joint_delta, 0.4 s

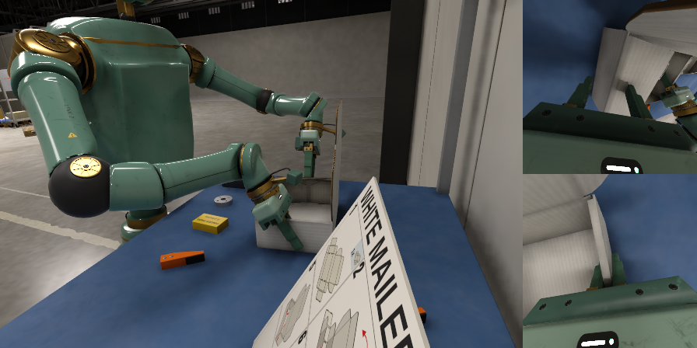R joints 55 32 -74 100 51 -87 90, 533 -128 24, 51 3 -86, 6 -100 1, 9. L joints 59 39 -62 93 105 -83 71, 506 128 84, 4 -50 -87, 7 -87 50, 59. Torso joints 318. Base. Camera 677 -672 377, -35 88 -33, 94 35 -6

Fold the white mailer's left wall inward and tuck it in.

R495500497501480512501491 L534444428542335462644501 B500500500
